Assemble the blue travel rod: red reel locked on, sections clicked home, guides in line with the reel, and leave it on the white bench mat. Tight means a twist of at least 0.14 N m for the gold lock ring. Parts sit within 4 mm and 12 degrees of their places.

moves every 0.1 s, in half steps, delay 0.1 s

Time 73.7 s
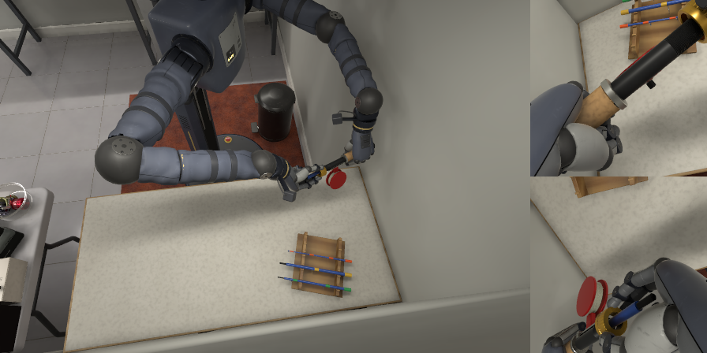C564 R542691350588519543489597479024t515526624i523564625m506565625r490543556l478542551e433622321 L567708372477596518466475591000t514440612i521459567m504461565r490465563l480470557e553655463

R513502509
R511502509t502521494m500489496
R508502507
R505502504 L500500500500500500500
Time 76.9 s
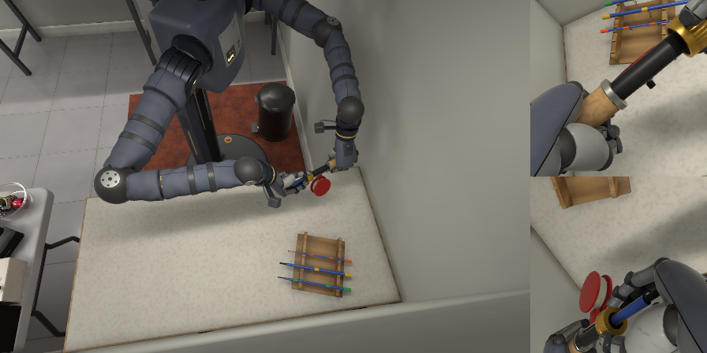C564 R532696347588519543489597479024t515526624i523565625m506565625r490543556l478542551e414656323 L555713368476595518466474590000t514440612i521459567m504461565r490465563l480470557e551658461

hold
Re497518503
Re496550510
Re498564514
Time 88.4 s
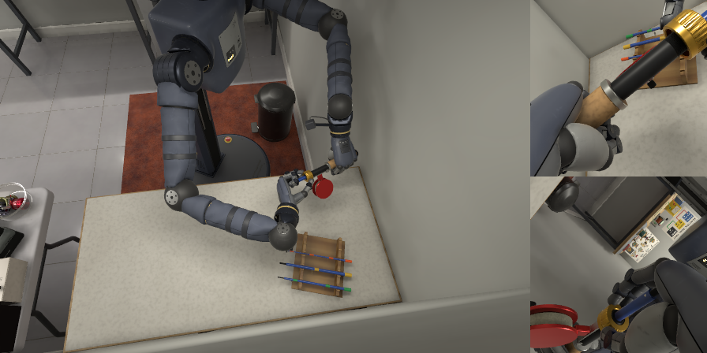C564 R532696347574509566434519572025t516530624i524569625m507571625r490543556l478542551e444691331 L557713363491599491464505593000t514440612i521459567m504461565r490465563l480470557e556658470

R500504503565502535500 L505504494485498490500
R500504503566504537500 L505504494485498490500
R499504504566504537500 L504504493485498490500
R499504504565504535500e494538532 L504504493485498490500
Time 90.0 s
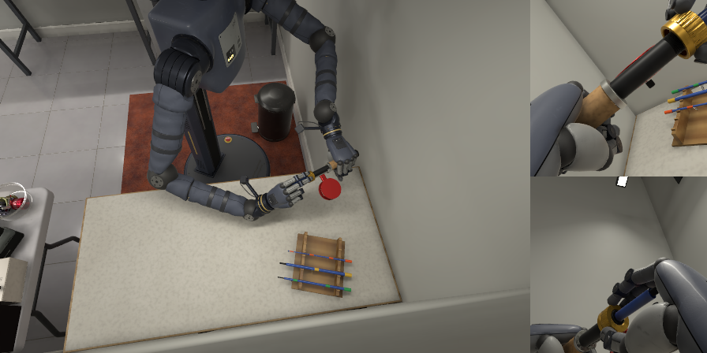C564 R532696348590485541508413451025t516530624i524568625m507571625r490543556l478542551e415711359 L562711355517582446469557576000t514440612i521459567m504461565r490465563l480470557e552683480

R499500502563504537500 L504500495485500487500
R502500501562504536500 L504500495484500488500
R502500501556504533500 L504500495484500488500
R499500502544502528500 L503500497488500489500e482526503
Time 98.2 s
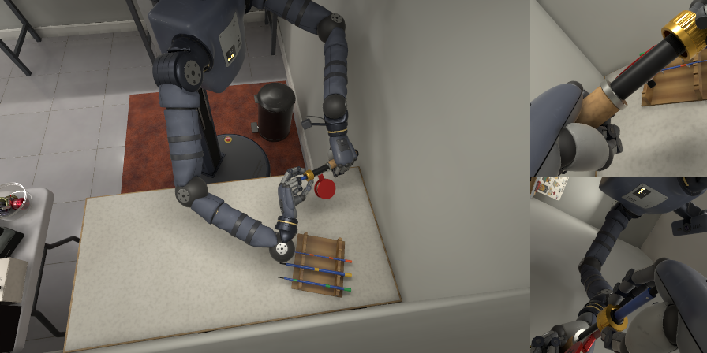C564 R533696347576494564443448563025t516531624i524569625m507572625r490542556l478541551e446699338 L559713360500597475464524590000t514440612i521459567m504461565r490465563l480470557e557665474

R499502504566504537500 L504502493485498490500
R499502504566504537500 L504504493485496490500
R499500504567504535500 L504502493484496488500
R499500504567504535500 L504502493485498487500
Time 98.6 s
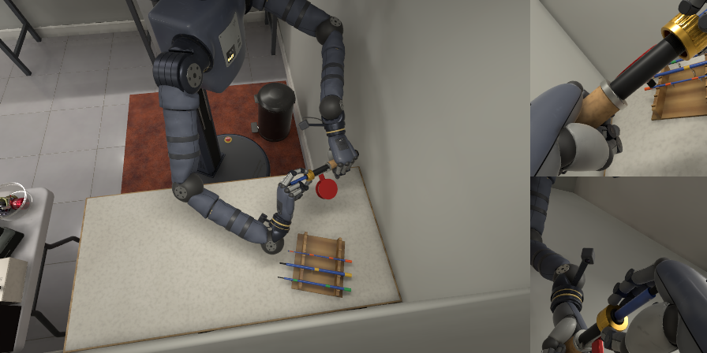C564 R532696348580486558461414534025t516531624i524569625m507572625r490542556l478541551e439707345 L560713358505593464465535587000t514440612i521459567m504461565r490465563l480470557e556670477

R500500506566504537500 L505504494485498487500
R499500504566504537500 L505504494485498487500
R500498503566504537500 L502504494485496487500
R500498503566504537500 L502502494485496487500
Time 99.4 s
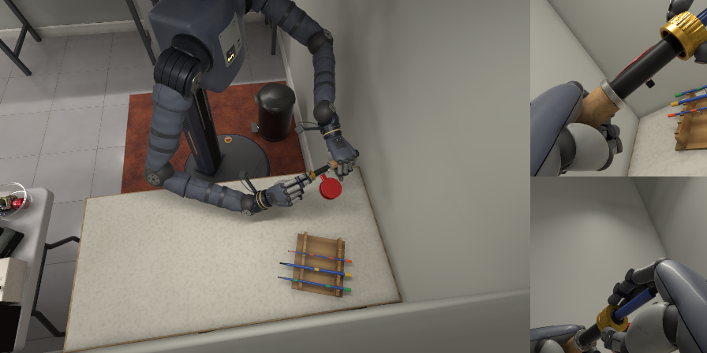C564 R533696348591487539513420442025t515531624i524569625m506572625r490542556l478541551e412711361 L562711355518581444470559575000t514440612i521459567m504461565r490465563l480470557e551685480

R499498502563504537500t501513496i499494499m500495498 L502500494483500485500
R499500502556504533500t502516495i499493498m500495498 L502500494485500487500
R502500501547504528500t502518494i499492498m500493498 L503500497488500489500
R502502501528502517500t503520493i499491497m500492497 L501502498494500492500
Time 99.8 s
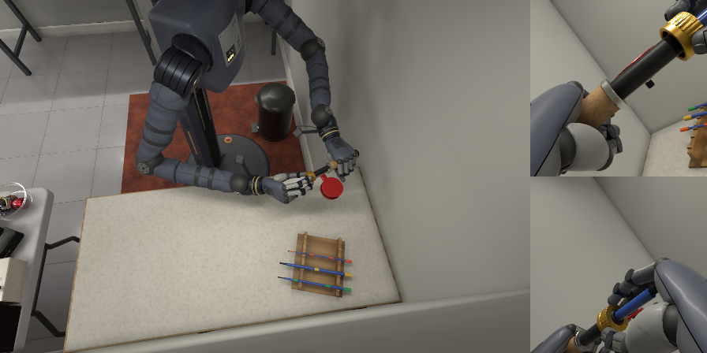C564 R532695348594494533527457414025t514531624i524569625m506572624r490543556l478541551e405714373 L563710353523573435474569568000t514440612i521459567m504461565r490465563l480470557e545693481

Ri498491498
R501502498500500503500t503517494i498492498m500493498
Rt502513496i499494499m500495499
Rt502513496
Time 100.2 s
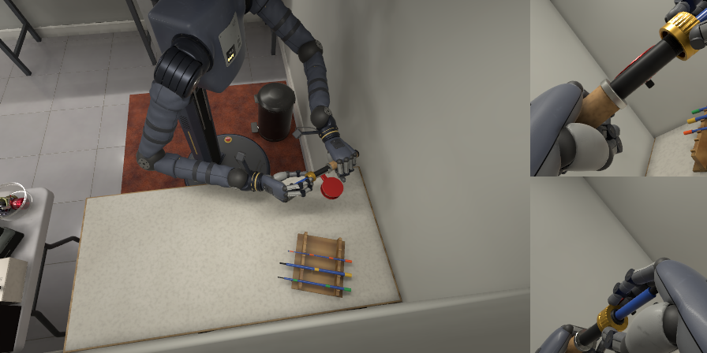C564 R532695348595495532528461412025t515531624i524569625m506572624r490543556l478541551e405714375 L563710353524572435474570567000t514439612i521459567m504461565r490465563l480470557e544694481

Rt502511497i499494499m500496499
Rt501504499i499498500m500498500
Rt500499500i500501500m500501500
Rt500498500i500502500m500502500
Rt500498500i500503500m500503500
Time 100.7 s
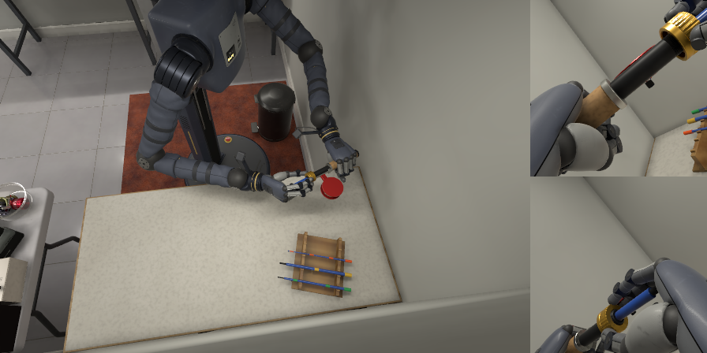C564 R532695348595495532528461412029t515528624i524571625m506573625r490543556l478541551e405714375 L563710353524572435474570567000t514439612i521459567m504461565r490465563l480470557e544694481

Rt500497500i500503500m500503500
Rt500498500i500501500m500501500
Rt500495500m500499500r500499502l500499502 L500502500500500497500
R500502500496500499500t500495500m500497500r500498506l500499504
R501502498468498482500r500498506l500499503e509492463
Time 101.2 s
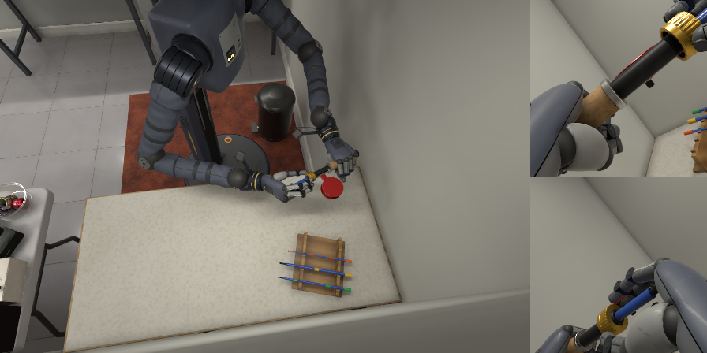C564 R532695348595495532527460413036t514523624i524573625m506574625r490541558l478541553e405714375 L564710353525572435474570567000t514439612i521459567m504461565r490465563l480470557e544695481

R501504498435496465500t501497500m500499500r500498504l501499505
R503506500419496453500r500499503 L496504502509502502500
R503506500413496450500r500500502l501499504 L495508503517502507500
R503506500412494452500r500500502l500500502 L493508508522502508500
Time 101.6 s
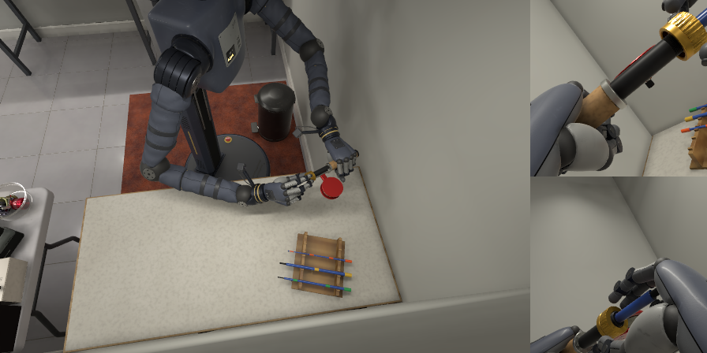C564 R532696348591485539508414449038t515521624i524573625m506573625r490540564l479539558e415713361 L563710353521576439472565571000t514439612i521459567m504461565r490465563l480470557e547690481

R503504500412494452500r500500502 L494508510523502510500
R504502498412494449500 L492508509525502511500
R505502497410494451500r500501501 L492508509526502510500e532424485
R505502497410496451500 L494508510525502508500
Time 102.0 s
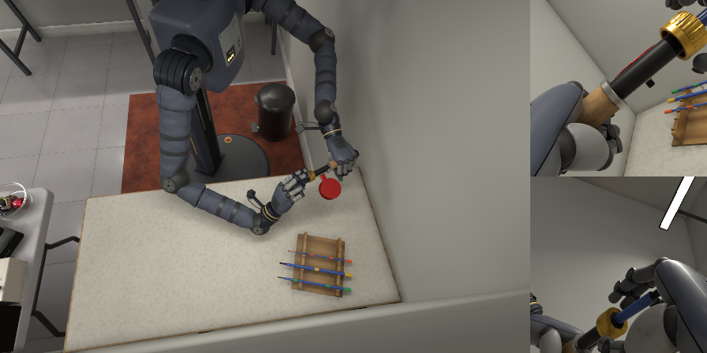C564 R532696348583483553473404512038t515521624i524573625m506573625r490540565l478539559e434710350 L562712356512587452467549581000t514439612i521459567m504461565r490465563l480470557e554677479

R504500498412496452500 L492506512525500508500
R503500500412496452500 L491506511526500510500
R503498500410496451500 L491504511526502510500
R504498498409496452500 L492504509525502508500
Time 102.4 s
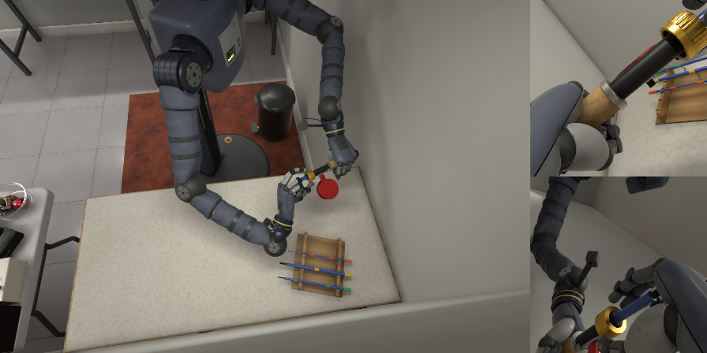C564 R533696348577491564442447562038t515521624i524573625m506573625r490540566l478539559e446702340 L560713359503594467465532588000t514439612i521459567m504461565r490465563l480470557e557666476

R504498498411496453500 L493502508525500508500
R503498500412496452500 L492502509526500510500
R500496503410496451500 L492500509525500511500
R499496502410496451500 L492498509525498511500
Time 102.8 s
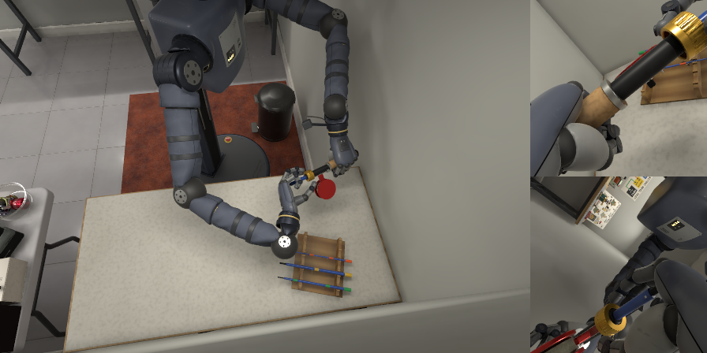C564 R533696347575507566434519573038t515521624i524573625m506573625r490540566l478539559e445693332 L558714362494599484464513592000t514440612i521459567m504461565r490465563l480470557e557658472

R499498502413496450500 L492498509525498511500
R500498503415498452500 L492498506523498513500e488492474
R500498503415498452500 L493496508523500513500e487498475
R499498504413496450500e436476494 L492496509523500513500
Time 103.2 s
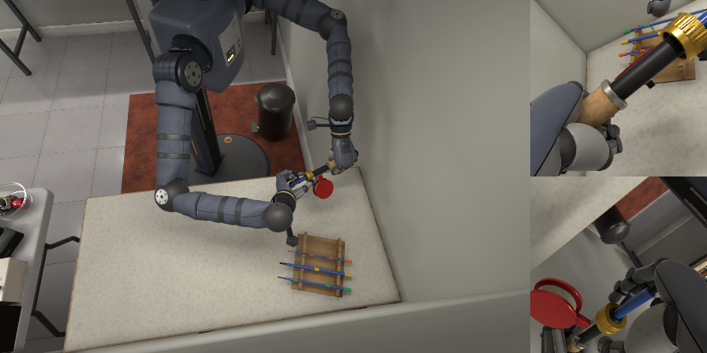C564 R533696347578521559451579537038t515521624i524573626m506573625r490540566l478539559e433685328 L557714365486599502464493593000t514439612i521459567m504461566r490465563l480470557e555657467

R498500506414498449500 L492496509521500513500
R498500506425498455500 L492494506519500512500
R499500504437498463500m501500501 L493494505518500510500
R500500503459498477500 L495496503
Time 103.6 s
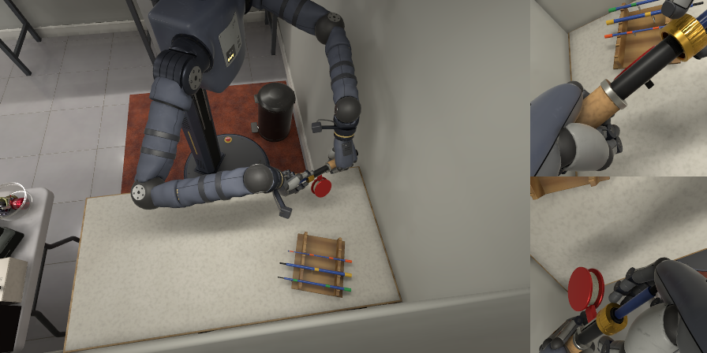C564 R533695347585524547482597482038t515521624i524573626m506574625r490540566l478539559e420682329 L555713367477596517465476591000t514439612i521459567m504461566r490465563l480470557e552656461

R502502501484500491500
L500500500499502502500
hold
hold
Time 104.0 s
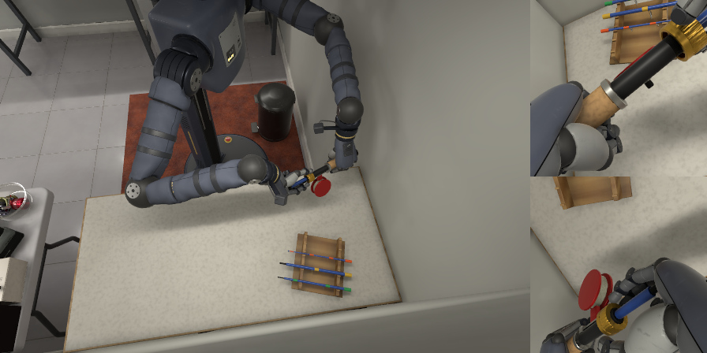C564 R533695348586525546486596475038t515520624i524573626m507574626r490540566l478539559e419682330 L555713368476595518465474590000t514439612i521459567m504461566r490465563l480470557e552656461

R500502500t500502500i500497500m499496499
Rt500504500i500494500m499494499
Ri500499500m500499500
Rt500504501
Rt500503500
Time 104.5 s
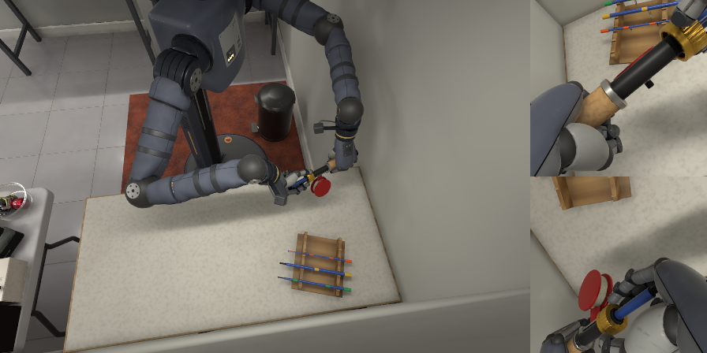C564 R533695347586525545485596475033t515525625i524572626m506573626r490540566l478539559e419682330 L555713367476595518465474590000t514439612i521459567m504461566r490465563l480470557e552655460

Rt500504500m500499499
Rt500505500
hold
Rt499504500
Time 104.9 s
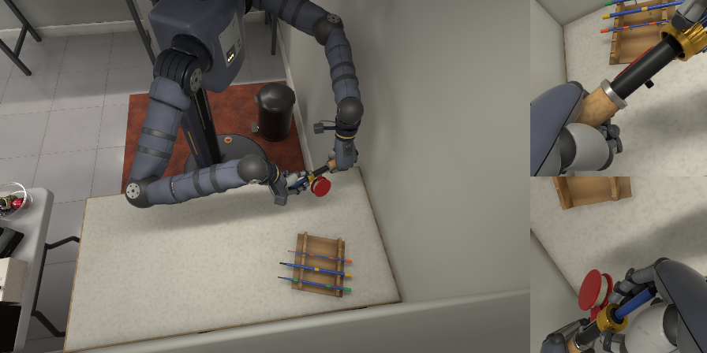C564 R533695347586525545486596475029t515529625i524572626m506573625r490540566l478539559e419682330 L555713367476595518465474590000t514439612i521459567m504461566r490465563l480470557e552656460

Rt500502499i499497499m500498499
Rt501510497i499493499m500494499r500500498l501500498
Rt502517494i499489498m499490497r500500497
Rt502520493i499488497m499489497r500500497l501500497
Rr500500497
Rr500500497l500500498
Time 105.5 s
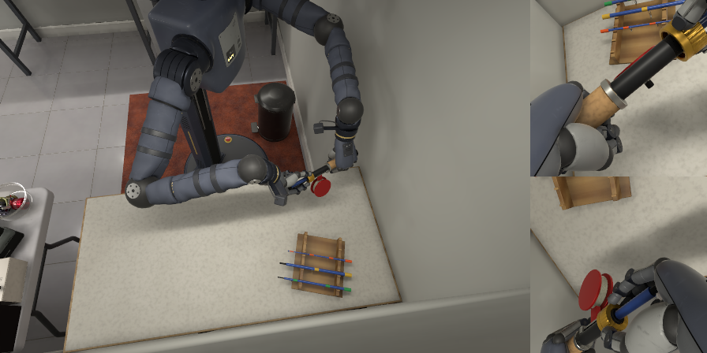C564 R533695347586525545485596475025t516531624i524570625m506572625r490540562l479540556e419682330 L555713367476595518465474590000t514439612i521459567m504461566r490465563l480470557e552656461

Rr500500497l500500498
R502502501503500500500r500500497l500501498
R502504501523500513500
R501504498549500527500t501519494r500501497l500501498e539500489
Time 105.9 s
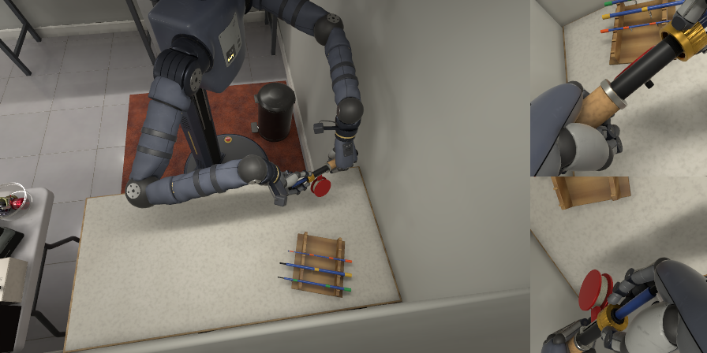C564 R533695347585525546482597482025t516531624i524570625m506572625r490540559l479540554e420682329 L555713368476595518465474590000t514439612i521459567m504461566r490465563l480470557e552656461

R503504497562502536500 L500500497494500498500
R503504500566502537500 L502502494487500494500
R502502501566502537500i498490498r500501499l500501498 L504502493484500491500
R502504501566500537500 L504502493482500490500
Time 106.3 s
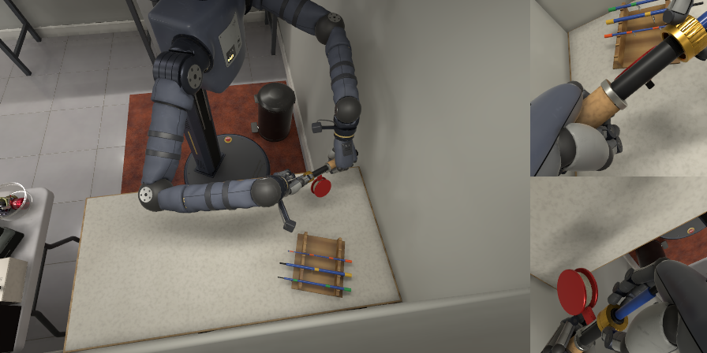C564 R533695347580523556457586527025t515531624i524570625m506572625r490541557l478541552e430684328 L556713366481597511465482592000t514439612i521459567m504461565r490465563l480470557e553656463

R503504503566500537500 L504502493481500491500
R503504503568502538500r499502499 L504502493483500493500
R503504503568502538500 L502502491483498493500
R500504503567502535500e542530519 L502502491483498493500
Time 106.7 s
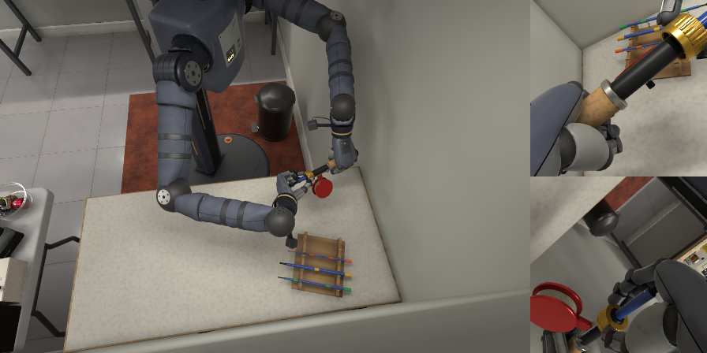C564 R533696347575515564438548562025t515531624i524570625m506572625r490543556l478542551e440688329 L557714364488599498464497593000t514439612i521459567m504461565r490465563l480470557e555658468

R500504503567502535500 L502502491484498491500
R502504504566502537500 L504502493484498491500
R502504504566504537500 L504502493484496491500
R502504504567504535500 L504504493484496491500
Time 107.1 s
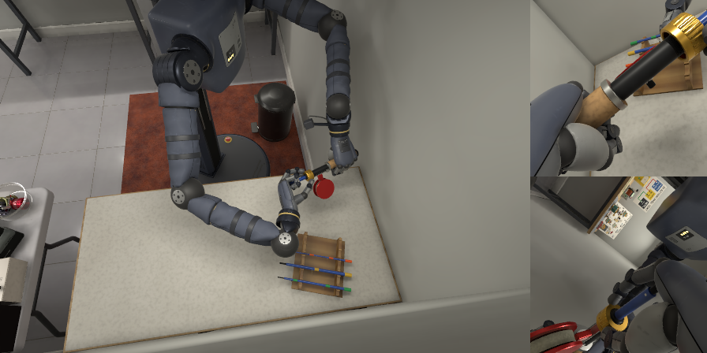C564 R533696347575503566434488574025t515531624i524570625m506571625r490543556l478542551e447694334 L558713362495599484464513592000t514439612i521459567m504461565r490465563l480470557e557660471

R500502506567504535500 L502504491484498491500
R500502506566504537500 L504502493484498491500e503506508
R502502504567504535500 L504502493485496490500
R500502503567504535500 L504504493485496490500
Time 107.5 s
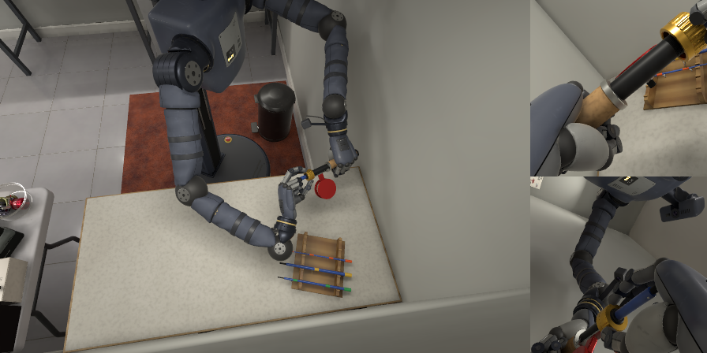C564 R533696348577493564444443560025t515531624i524570625m506571625r490543556l478542551e446701339 L559713360501596473465525590000t514439612i521459567m504461565r490465563l480470557e557663474

R500502503566504537500 L502504491485496490500
R499500504566504537500 L504504493485496490500
R499500504567504535500 L502504494484496488500
R499500504567504535500 L504502493485496487500
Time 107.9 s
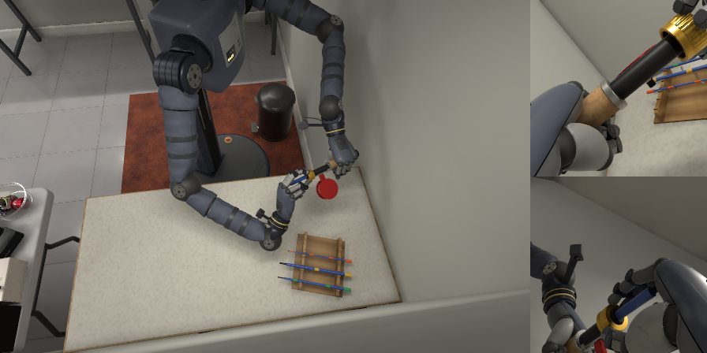C564 R533696348581485557467409524025t515531624i524570625m506571625r490543556l478542551e437708346 L560712358506592461466538586000t514439612i521459567m504461565r490465563l480470557e557670477

R500500503566504537500 L504502493485496487500
R500498503566504537500 L504502493485498487500
R500500503566506537500 L502504494485498487500
R500498503566506540500 L504504495485496487500
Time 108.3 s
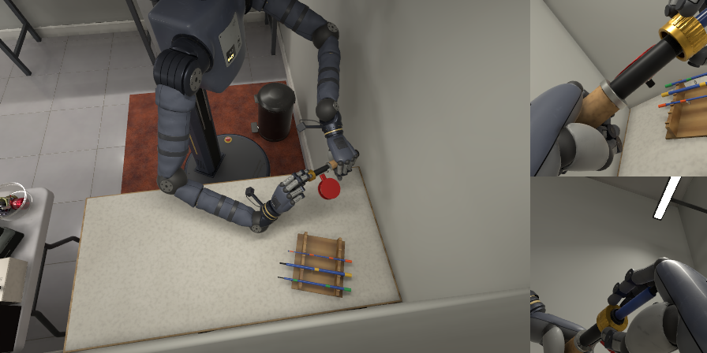C564 R533696348587483546493403477025t515531624i524570625m506571625r490543556l478542551e423711354 L562711356513586451468551580000t514439612i521459567m504461565r490465563l480470557e554678479

R499498504566504540500 L504502495485498487500
R499498502566504537500 L502500494485498487500
R499500502563504537500 L502502494483498485500
R500500503563504537500 L502500494483498485500
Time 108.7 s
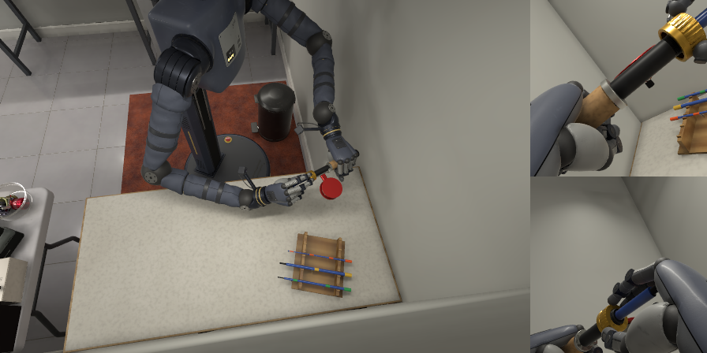C564 R533696348593489536520432429025t515531624i524569625m506571625r490543556l478542551e410711363 L563710354520577440471563572000t514439612i521459567m504461565r490465563l480470557e549687480

R500498503558504535500 L502500494485498487500
R500500503547502531500 L501500496488500489500
R502502501528502519500 L501502498494500492500
R502504501512502508500
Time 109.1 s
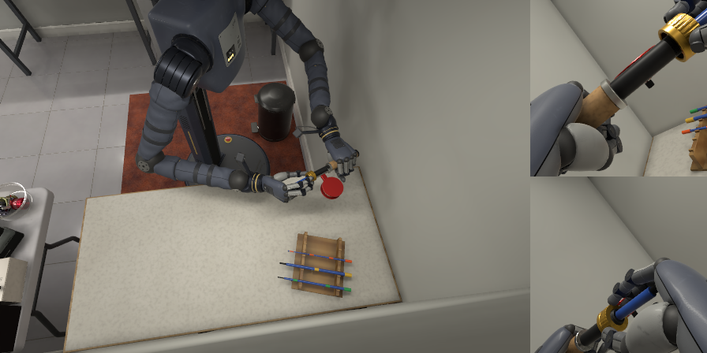C564 R533695348594495532528460413025t514531624i524569625m506571625r490543556l478542551e405714374 L563710353524572435474569567000t514439612i521459567m504461565r490465563l480470557e545694481

hold
R501502498
Rt502517494i499492498m501492497 L497502500500500497500
Rt501507498i499496499m500496499
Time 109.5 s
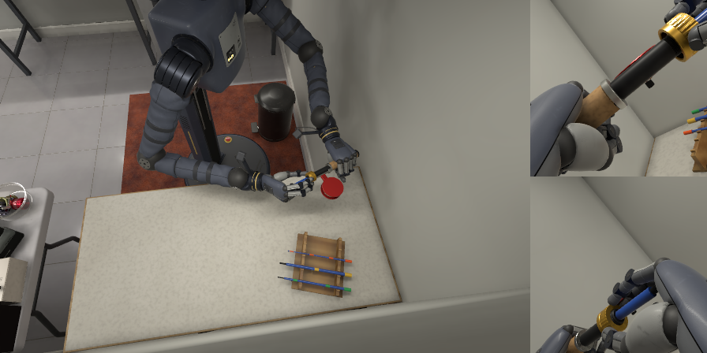C564 R533696348595495532527461412025t514531624i524569625m506571625r490543556l478542551e405715375 L564710353524572435474570567000t514439612i521459567m504461565r490465563l480470557e544695481

Rt500499500i500501500m500501500
Rt500499500i500502500m499502500
Rt500498500i500503500m500503500
Rt500497500i500504500m500504500
Rt500492500m500503500r500498504l500499503
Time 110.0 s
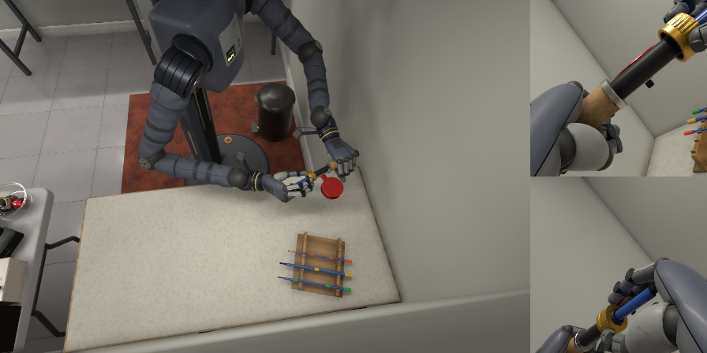C564 R533696348595495532527461412032t514527624i524573625m506575625r490543556l478542551e405715376 L563710353525572435474570567000t514439612i521459567m504461565r490465563l480470557e544695481

Ri499500500m500499500
R502500501496498499500i500499500m500497500r500498507l501498506
R503502500471498485500i500499500r500500504l501499503e508492464
R503504500437498466500r500500504
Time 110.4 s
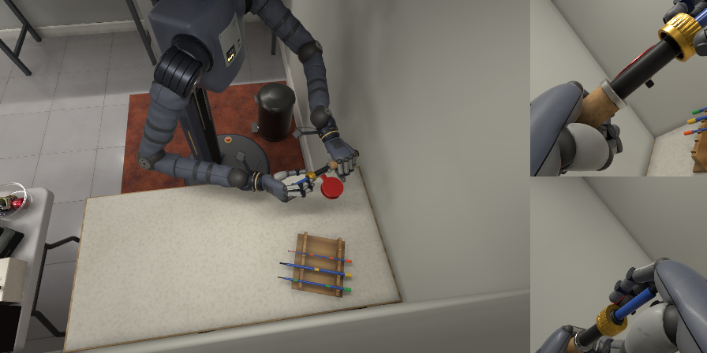C564 R533695348594494532527458414038t514521624i524574625m506574625r490541562l478540556e406714372 L563710353525571434474570567000t514439612i521459567m504461565r490465563l480470557e544695481

R503506500419496456500t501500500l500500502 L499504502507502501500
R503504500413494450500r500500502 L496508505516502506500
R503504500412494449500r500500502 L493510508522502508500
R503504500410494451500m501500500l500500501 L494510510525502508500e542426492
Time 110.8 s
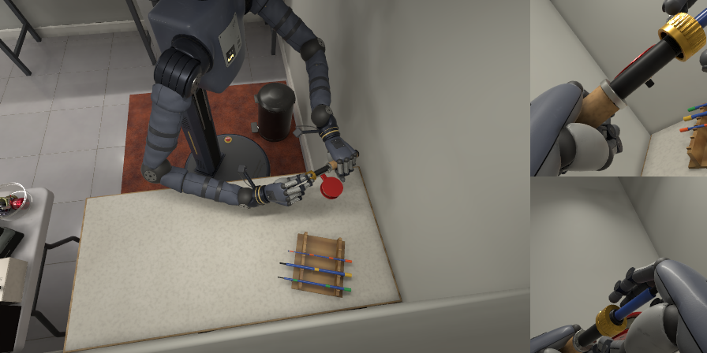C564 R533696348590484540505411454038t515520624i524573625m506573625r490541565l478540558e419712358 L563710354520577439471564571000t514439612i521459567m504461565r490465563l480470557e549688481

R504502501410494451500r500499501l501500501 L494508510526502510500
R506502500410494451500 L494508510526500510500
R504502498410496451500 L494508510526500510500
R504500498410496451500l500499501 L492506509525500508500
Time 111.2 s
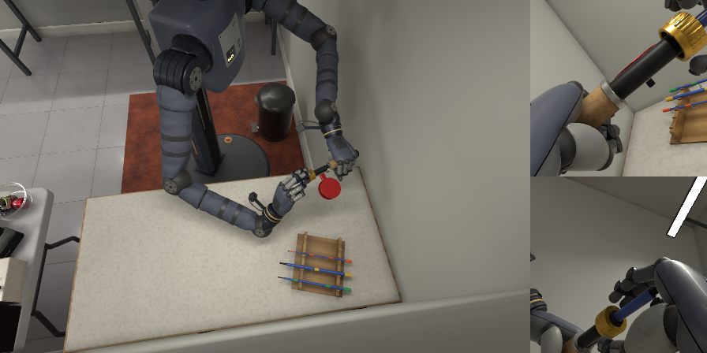C564 R533696348582483554469406517038t515520624i524573625m507573625r490540566l479540559e438709347 L561712356512587453467548581000t514439612i521459567m504461565r490465563l480470557e555674479

R504500498409496452500 L492506509525500508500
R503500500409496452500 L492504509526500510500
R503498500410494451500 L492504509526500510500
R503498500412494452500 L492502509526500510500
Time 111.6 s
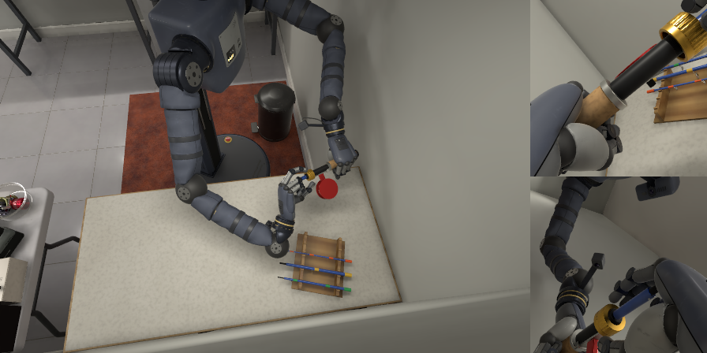C564 R533696348576493564440453565038t515520624i524573625m507573625r490540566l478539560e448699338 L560713359503595468465531589000t514439612i521459567m504461565r490465563l480470557e558664475

R502498501412496452500 L492502509526498510500
R499498502410498451500 L492500509525498511500e497456473
R499498502410498451500 L492498509525498511500e494464473
R500498503410498451500e458468479 L492496509525498511500e490482475
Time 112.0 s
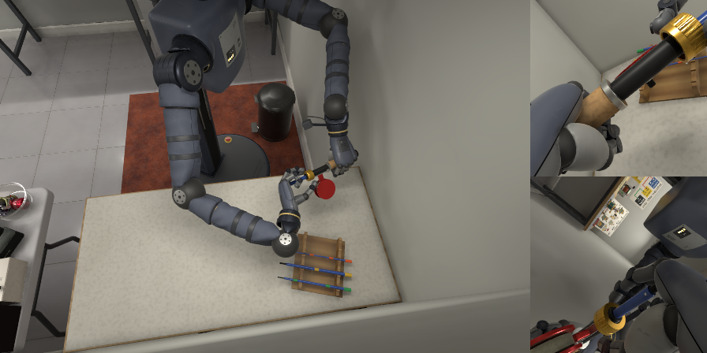C564 R533696347575511565435534568038t515520624i524574625m507573625r490540566l478539560e443691331 L558714363493599488464509593000t514439612i521459567m504461565r489465563l480470557e557656471

R500498503413496450500 L493496508523498513500e489498477
R500500503413496450500 L493498508523498513500e487500475
R499500504413498450500 L491496508523498513500
R498500506413498450500 L491496508522500514500
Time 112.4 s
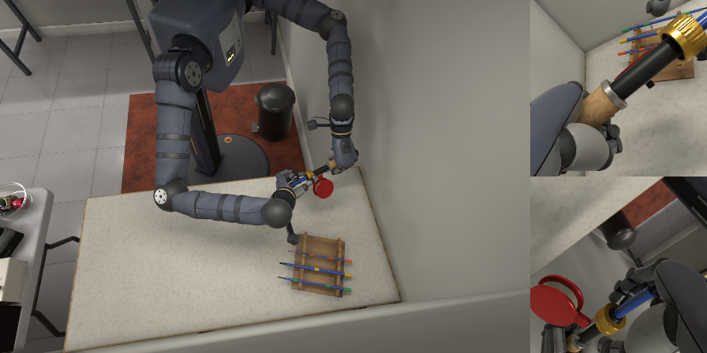C564 R533696347579522558454583531039t515520624i524574625m507574625r490540566l478539560e430685328 L557714365485599503464492593000t514439612i521459567m504461566r489465563l480470557e554657466

R497498503420498454500e439482503 L492494506521500513500
R499500504434498460500 L492494506518500510500
R500502503457498473500m499499500 L495496503512500508500
R502502501
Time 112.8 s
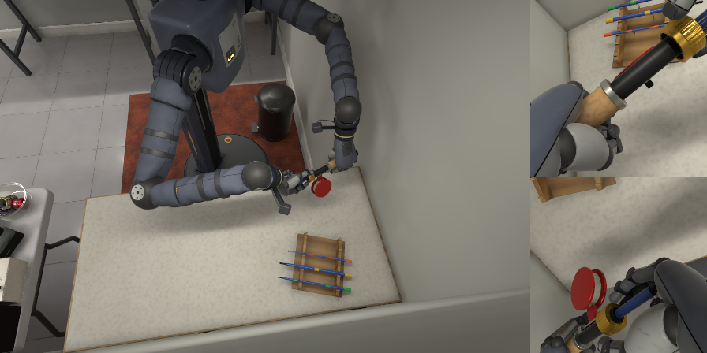C564 R533695348585525547484596479039t515520624i524574625m507574625r490540566l478539560e419683330 L555713368477596517465475590000t514439612i521459567m504461566r489465563l480470557e552656461

L497498500
hold
Rt500502500i500498500
Rt500505500i500495500m501500500
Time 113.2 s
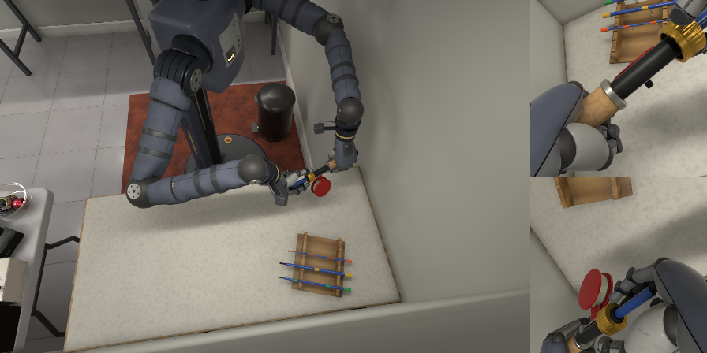C564 R533695348585524546486596475038t515521624i524573625m506573625r490540566l478539560e419683330 L555713368476595518465474590000t514439612i521459567m504461566r489465563l480470557e552655461

Ri500495500
Rt500504500i499500500
Rt500504500i500501500
Rt500504500
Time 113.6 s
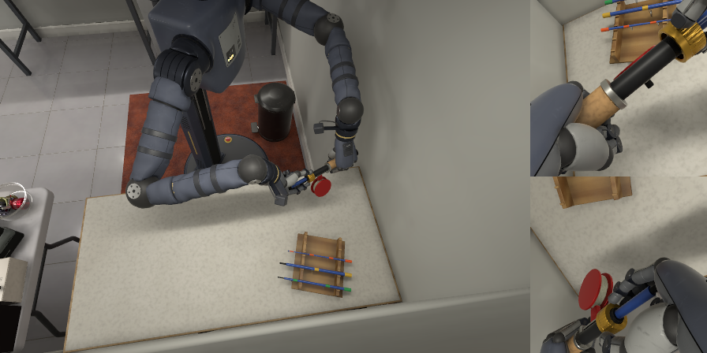C564 R533695348585524546486596475032t515526624i524573626m507574625r490540566l478539560e419683330 L555713368476595518465474590000t514439612i521459567m504461566r489465563l480470557e552655460

Rt500504500
Rt500504500
hold
Rt500500499i499497500m500499500
Rt500508497i499493498m500494498r500500498l500501499
Rt501517494i499489497m499490497r500500497l501500497
Rt502521493i499488497m499489497r500500497l501501497
